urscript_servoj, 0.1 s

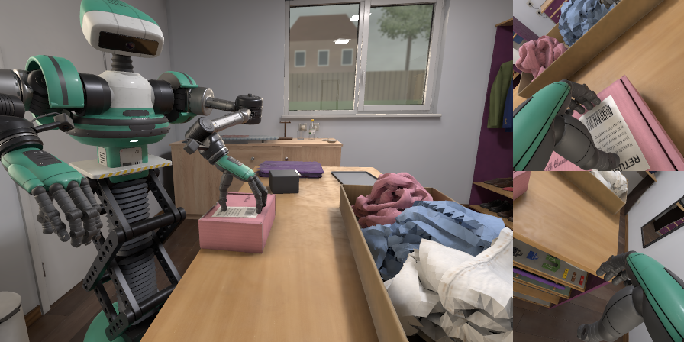R joints 40 92 -42 118 80 -46 11, 461 -343 946, 1 -1 -100, 94 34 1, 78, tips 15 0 124, 21 93 126, 4 94 125, -12 94 121, -27 94 107. L joints 87 22 -97 100 43 -93 108, 511 25 888, 3 1 -100, -89 -45 -3, 78, tips 15 0 124, 21 -93 125, 4 -93 124, -12 -93 121, -27 -93 108. Torso joints 264. Base. Camera 958 -491 1131, -60 77 -21, 79 61 -1
servoj([0.6934, 1.5999, -0.7287, 2.0632, 1.3991, -0.7953, 0.1904]) # right
rq_move(47) # right
set_thumb([0.015, 0.000, 0.124]) # right
set_index([0.021, 0.093, 0.126]) # right
set_middle([0.004, 0.094, 0.125]) # right
set_ring([-0.012, 0.094, 0.121]) # right
set_little([-0.027, 0.094, 0.107]) # right
servoj([1.5200, 0.3810, -1.6986, 1.7441, 0.7527, -1.6152, 1.8899]) # left
rq_move(49) # left
set_thumb([0.015, 0.000, 0.124]) # left
set_index([0.021, -0.093, 0.125]) # left
set_middle([0.004, -0.093, 0.124]) # left
set_ring([-0.012, -0.093, 0.121]) # left
set_little([-0.027, -0.093, 0.108]) # left
set_torso([0.264])
set_base([0.000, 0.000, 0.0000])

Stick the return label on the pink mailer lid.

servoj([0.6946, 1.5948, -0.7272, 2.0601, 1.3974, -0.8002, 0.1898]) # right
rq_move(46) # right
set_thumb([0.015, 0.001, 0.124]) # right
set_little([-0.027, 0.095, 0.107]) # right
servoj([1.5110, 0.3768, -1.7041, 1.7440, 0.7515, -1.6150, 1.8963]) # left
rq_move(37) # left
set_thumb([0.015, 0.003, 0.124]) # left
set_middle([0.003, -0.094, 0.126]) # left
set_ring([-0.012, -0.093, 0.122]) # left
set_little([-0.028, -0.095, 0.107]) # left
